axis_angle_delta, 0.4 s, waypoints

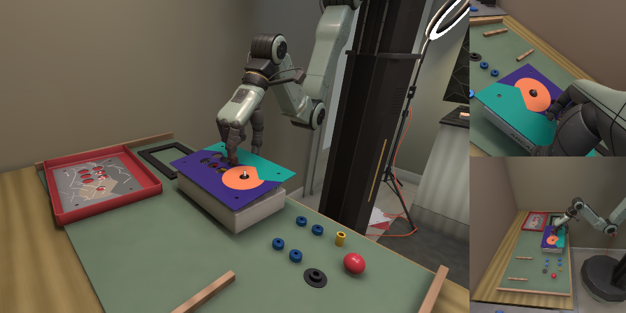R 498 305 906, -10 -1 -99, 87 48 -9, 31, tips 21 21 149, 20 89 150, 8 54 76, -13 52 67. Base. Camera 687 861 1166, -26 -87 -41, -96 27 3

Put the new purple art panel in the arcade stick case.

position: 0.0 0.0 -0.9; rotation: 0.48 -0.68 0.56 0.3; gripper: 1.6; thumb: 0.1 2.6 -0.5; index: 0.3 -2.6 -0.6; middle: 0.0 -0.1 0.1; ring: 0.0 0.0 0.0
base: 0.0 0.0 0.0
